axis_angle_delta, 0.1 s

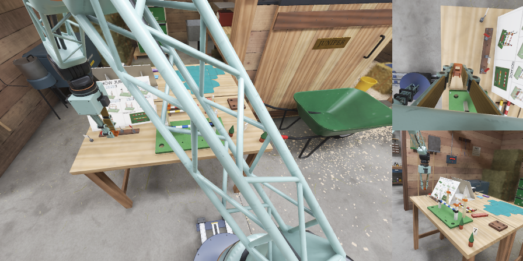R 543 656 184, 0 2 -100, 100 8 0, 25. Base. Camera 58 213 754, 66 2 -75, 4 -100 0

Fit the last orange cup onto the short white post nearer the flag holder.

position: 2.4 -5.6 2.2; rotation: -0.67 -0.06 0.74 2.1; gripper: 1.6
base: 0.0 0.0 0.0
